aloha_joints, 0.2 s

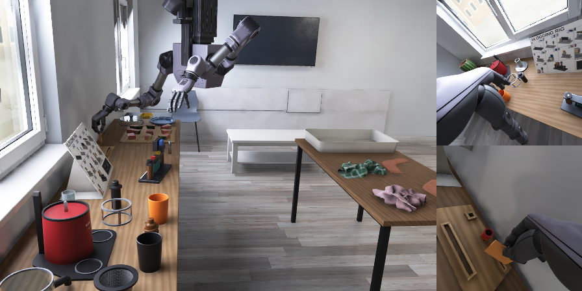R joints -13 36 112 15 -64 35, 427 -451 127, 0 0 -100, 95 -31 0, 0, tips 15 41 124, 21 53 126, 5 53 125, -12 41 58, -27 39 53. L joints -25 133 126 52 -26 87, 517 347 406, 0 0 -100, -100 0 0, 96, tips 15 12 123, 26 -105 124, 5 -106 125, -16 -106 122, -40 -102 103. Torso joints 774. Base. Camera 1778 1603 743, -75 -60 -28, -63 77 3
[-0.442, 2.317, 2.204, 0.903, -0.449, 1.527, 1.00, 0.015, 0.012, 0.123, 0.026, -0.105, 0.124, 0.005, -0.106, 0.125, -0.016, -0.106, 0.122, -0.040, -0.102, 0.103, -0.228, 0.631, 1.956, 0.261, -1.113, 0.606, 0.00, 0.015, 0.041, 0.124, 0.021, 0.053, 0.126, 0.005, 0.053, 0.125, -0.012, 0.041, 0.058, -0.027, 0.039, 0.053, 0.774, 0.000, 0.000, 0.000]

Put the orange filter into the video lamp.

[-0.442, 2.318, 2.204, 0.902, -0.449, 1.528, 1.00, 0.015, 0.012, 0.123, 0.026, -0.105, 0.124, 0.005, -0.106, 0.125, -0.016, -0.106, 0.122, -0.040, -0.102, 0.103, -0.274, 0.730, 1.996, 0.483, -1.004, 0.363, 0.00, 0.017, 0.055, 0.119, 0.020, 0.043, 0.122, 0.005, 0.047, 0.121, -0.012, 0.042, 0.056, -0.027, 0.039, 0.052, 0.774, 0.000, 0.000, 0.000]
